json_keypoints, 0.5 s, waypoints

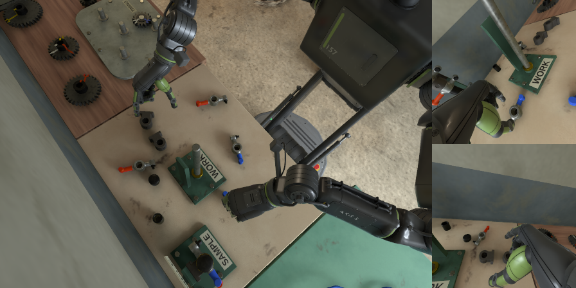R 560 -236 133, 16 39 -91, 93 -38 0, 61, tips 15 -5 124, 15 99 125, 6 44 74, -10 41 66, -21 39 60. L 530 101 62, 0 1 -100, -89 46 0, 27, tips 15 -18 124, 15 -76 125, 6 -44 75, -10 -40 67, -21 -39 59. Camera 688 134 796, -27 -26 -93, -78 62 6
{"right": {"points": [541.0, -282.8, 242.1, 522.6, -220.5, 133.5, 597.3, -251.1, 133.3], "thumb": [14.6, -4.6, 124.2], "index": [15.1, 98.5, 125.5], "middle": [6.2, 43.8, 74.1], "ring": [-9.9, 40.8, 66.2], "little": [-21.1, 38.7, 59.5]}, "left": {"points": [529.6, 99.8, 181.8, 509.2, 111.9, 61.8, 550.8, 90.1, 61.7], "thumb": [14.9, -17.6, 124.3], "index": [15.1, -75.6, 125.3], "middle": [6.2, -43.6, 74.6], "ring": [-10.1, -40.2, 66.6], "little": [-21.1, -39.2, 59.5]}}

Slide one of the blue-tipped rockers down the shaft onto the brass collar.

{"right": {"points": [540.9, -283.0, 242.0, 522.5, -220.7, 133.4, 597.3, -251.4, 133.1], "thumb": [14.6, -4.7, 124.1], "middle": [6.2, 43.8, 74.2], "ring": [-9.9, 40.8, 66.3], "little": [-20.9, 38.8, 59.6]}, "left": {"points": [526.5, 96.2, 152.2, 506.7, 107.8, 32.0, 548.8, 86.2, 32.3], "thumb": [14.7, -17.5, 124.4], "index": [14.9, -75.8, 125.3], "middle": [5.9, -43.7, 74.2], "ring": [-10.1, -40.3, 66.7], "little": [-20.8, -39.2, 59.4]}}
